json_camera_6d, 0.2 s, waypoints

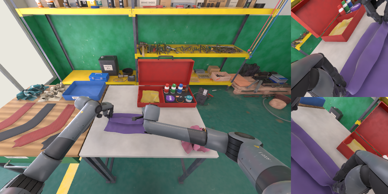R 0 147 723, 0 74 68, -13 -67 73, 0, tips 17 37 123, 24 51 125, 6 51 124, -14 43 56. L -241 126 743, -1 74 67, -53 57 -63, 0, tips 15 -35 123, 24 -48 124, 6 -45 123, -14 -43 56. Base. Head 0 42. Camera 1462, 0 -74 -67
{"right": {"position": [0.000, 0.147, 0.723], "rotation": [-0.991, 0.088, -0.099, -0.133, -0.670, 0.730], "gripper": 0.000, "thumb": [0.017, 0.037, 0.123], "index": [0.024, 0.051, 0.125], "middle": [0.006, 0.051, 0.124], "ring": [-0.014, 0.043, 0.056]}, "left": {"position": [-0.241, 0.126, 0.743], "rotation": [0.850, 0.357, -0.387, -0.527, 0.566, -0.634], "gripper": 0.000, "thumb": [0.015, -0.035, 0.123], "index": [0.024, -0.048, 0.124], "middle": [0.006, -0.045, 0.123], "ring": [-0.014, -0.043, 0.056]}, "base": [0.000, 0.000, 0.000], "head": [0.001, 0.734]}

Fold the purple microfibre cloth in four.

{"right": {"position": [0.000, 0.152, 0.722], "rotation": [-0.992, 0.083, -0.093, -0.124, -0.671, 0.731], "gripper": 0.000, "thumb": [0.022, 0.072, 0.105], "index": [0.022, 0.031, 0.116], "middle": [0.006, 0.035, 0.114], "ring": [-0.013, 0.043, 0.056]}, "left": {"position": [-0.243, 0.131, 0.742], "rotation": [0.859, 0.347, -0.376, -0.512, 0.572, -0.641], "gripper": 0.000, "thumb": [0.021, -0.071, 0.106], "index": [0.022, -0.029, 0.115], "middle": [0.006, -0.031, 0.113], "ring": [-0.013, -0.042, 0.057]}, "base": [0.000, 0.000, 0.000], "head": [-0.001, 0.734]}
